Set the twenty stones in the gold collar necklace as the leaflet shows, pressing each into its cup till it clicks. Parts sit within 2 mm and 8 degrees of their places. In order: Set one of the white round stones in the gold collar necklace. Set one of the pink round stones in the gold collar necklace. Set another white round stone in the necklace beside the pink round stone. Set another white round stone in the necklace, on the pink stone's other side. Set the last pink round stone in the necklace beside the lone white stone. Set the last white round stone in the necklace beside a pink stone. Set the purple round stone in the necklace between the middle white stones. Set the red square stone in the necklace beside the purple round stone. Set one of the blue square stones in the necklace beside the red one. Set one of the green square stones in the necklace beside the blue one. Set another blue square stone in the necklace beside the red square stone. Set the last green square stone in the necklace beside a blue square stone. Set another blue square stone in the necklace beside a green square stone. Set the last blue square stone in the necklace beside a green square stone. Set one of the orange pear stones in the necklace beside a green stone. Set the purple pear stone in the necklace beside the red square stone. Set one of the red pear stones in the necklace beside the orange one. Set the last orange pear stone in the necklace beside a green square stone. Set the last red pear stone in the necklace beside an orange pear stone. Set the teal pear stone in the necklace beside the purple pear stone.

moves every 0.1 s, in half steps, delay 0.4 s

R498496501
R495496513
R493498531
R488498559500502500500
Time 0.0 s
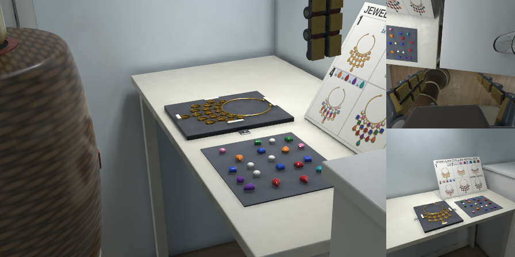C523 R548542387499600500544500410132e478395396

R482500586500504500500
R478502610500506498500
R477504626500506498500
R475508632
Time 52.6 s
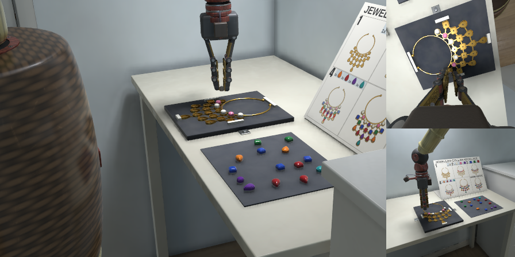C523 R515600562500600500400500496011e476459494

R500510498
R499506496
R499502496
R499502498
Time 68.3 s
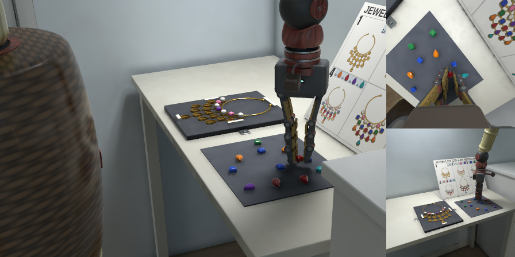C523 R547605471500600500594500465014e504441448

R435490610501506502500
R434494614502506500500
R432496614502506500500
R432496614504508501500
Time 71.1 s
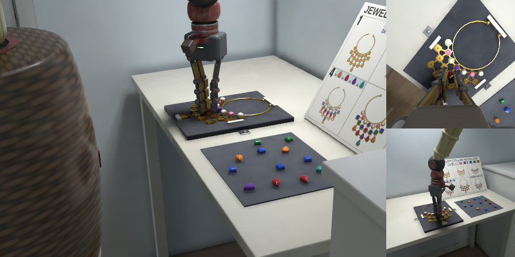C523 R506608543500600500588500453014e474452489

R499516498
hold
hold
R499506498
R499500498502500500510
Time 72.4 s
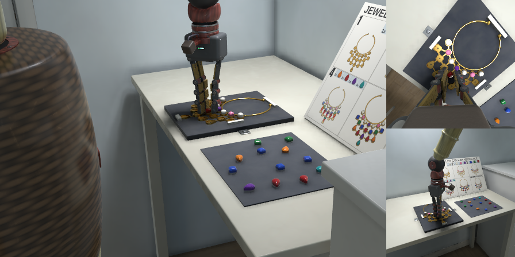C523 R506608543499600500588500453022e474453489

R506462481
R515468462
R526476434
R536482414
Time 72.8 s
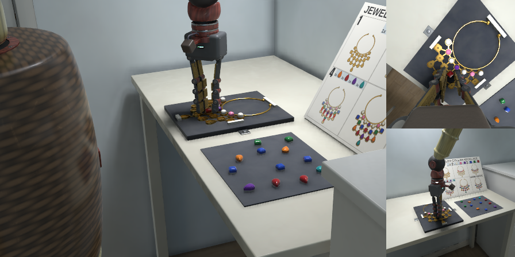C523 R506605542500600500588500453022e474450488

R545490394
R551492387500498500500
R550496380
R550496382499498498500
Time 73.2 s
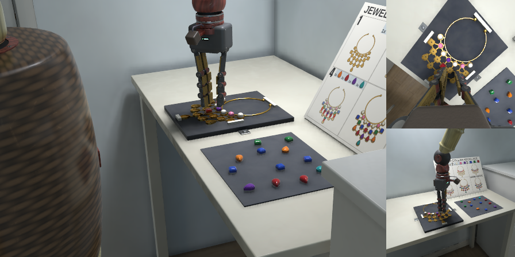C523 R511601531499600500588501453022e478443482

R549500380
R551500380
R551502378498498500500
R552506383
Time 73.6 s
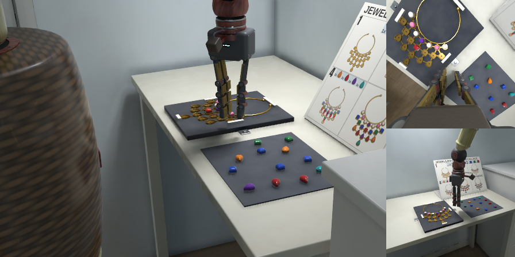C523 R523600504500600501589501454022e486438470

R545510395
R537512412
R527512437
R518510459
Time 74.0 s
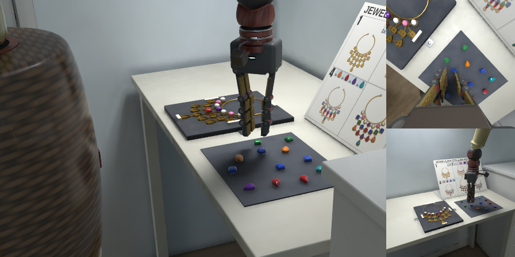C523 R533601481499600501589501455022e495436456

R506504481
hold
R499496498
R500496498500498500500
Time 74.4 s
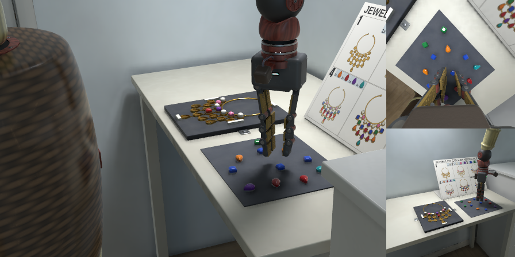C523 R538604469499600500589501455022e501438448

hold
hold
R499508498
R499520498500502500500
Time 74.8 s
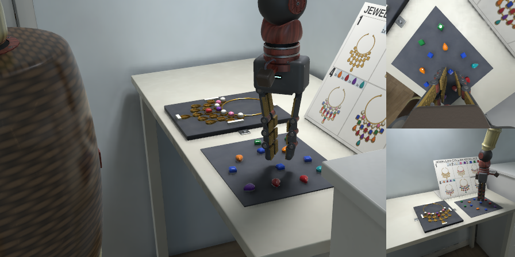C523 R538604469500600500589500455022e501438448

R499526498
R500520498
R500512498
R499506498
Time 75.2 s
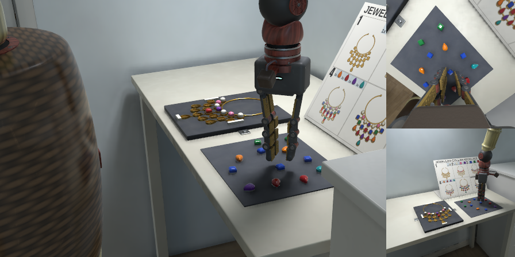C523 R539607469499600500589500455022e502440448

hold
R499498498
R500498498500500498478
hold
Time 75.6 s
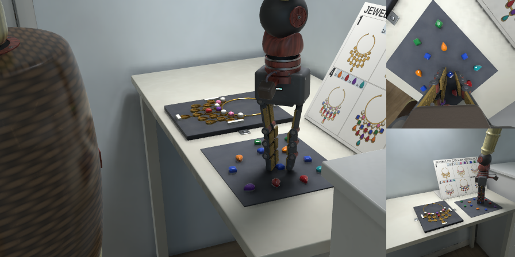C523 R539610469499600500589500455022e503443449

hold
R499496498
hold
hold
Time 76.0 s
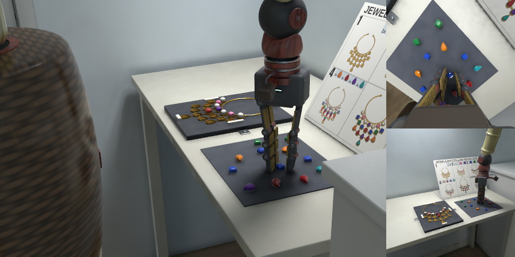C523 R539611469500600500589500455022e503444449

hold
hold
hold
hold
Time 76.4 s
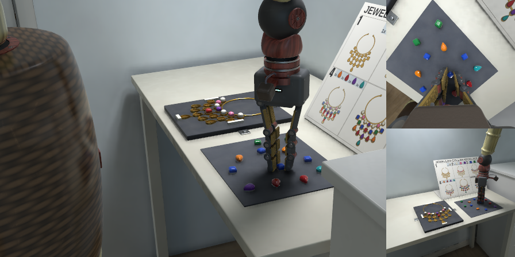C523 R539610469500600500589500455016e503443449

hold
hold
R499480498
R498462500
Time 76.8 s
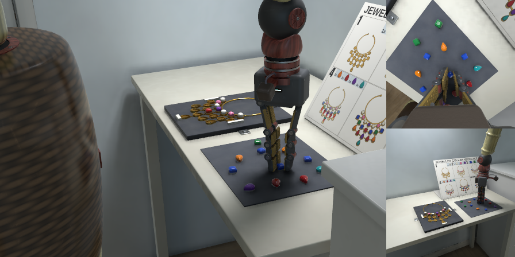C523 R539611469500600500589500455014e503443449

R492450517
R480454534
R470460567
R462470592
R453482612500502502500
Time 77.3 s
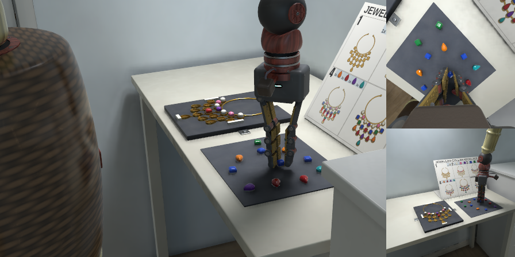C523 R539606469500600500589500455014e501439449

R447492621
R444494625
R444494625
R444496625504502501500
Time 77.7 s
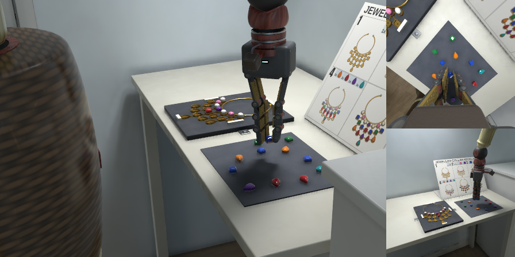C523 R531599488500600499589499454014e493435459

R446496627
R446496627
R447496623
R451496612
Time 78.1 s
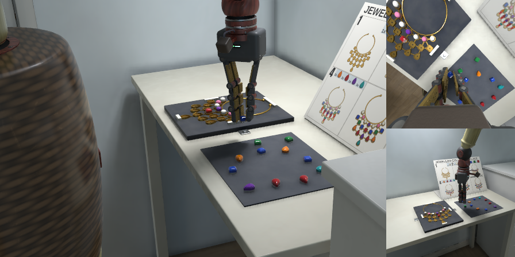C523 R521599510500600499589499454014e483438473

R460496593502502500500
R470496565
R483496539
R492496515
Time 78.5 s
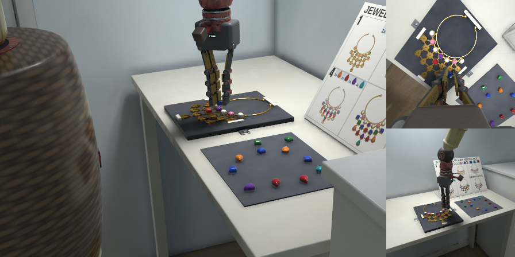C523 R510599536500600499588499453014e475445485

R497496503
hold
hold
R499518498
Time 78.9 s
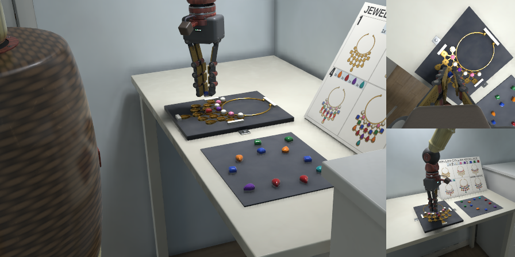C523 R505599549500600499588499452014e471448490

R500540498
R499542496
R500524498
R499510498
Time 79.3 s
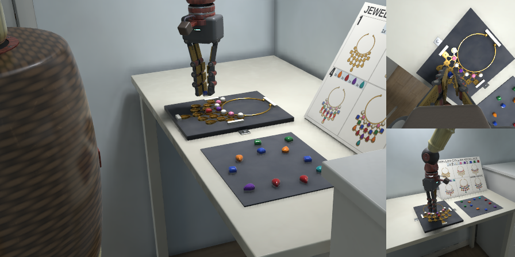C523 R505599550500600500588500452014e471449490

R499506498
R499504498
R500502498
hold
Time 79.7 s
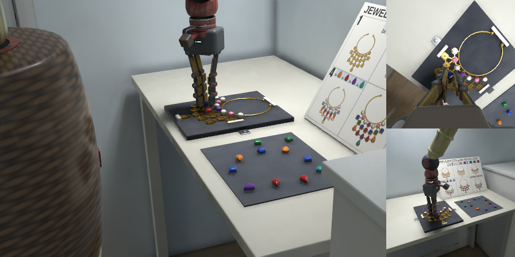C523 R505607550500600499588500452014e472454492

hold
R499510498
R499516498
R498518500
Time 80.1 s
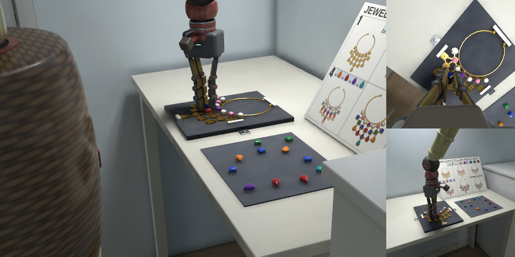C523 R505608549500600500588500453014e473455492

hold
hold
R499506498
R499500498502500500510
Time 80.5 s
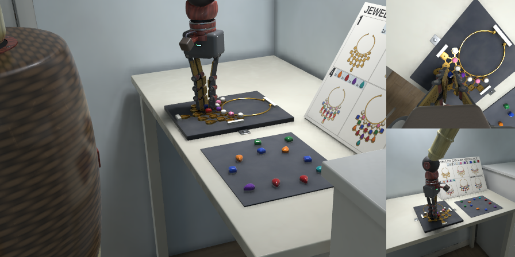C523 R505608549500600500588500453014e473456492

R499498498502500500504
hold
hold
hold
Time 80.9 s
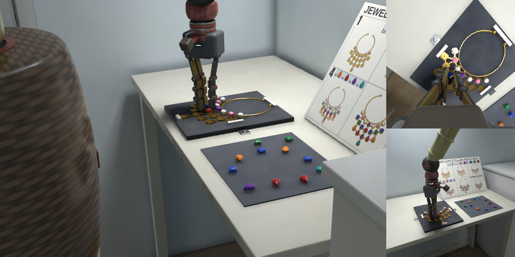C523 R505608549500600499588500453014e473456492

hold
R499494496
R499482496
R499468494500498500503
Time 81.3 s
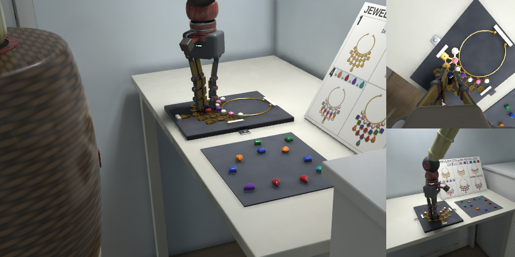C523 R505608550500600500588500453018e473456492

R506462481500496500500
R517466463500492500500
R531476435500486500500
R547482414500482500500
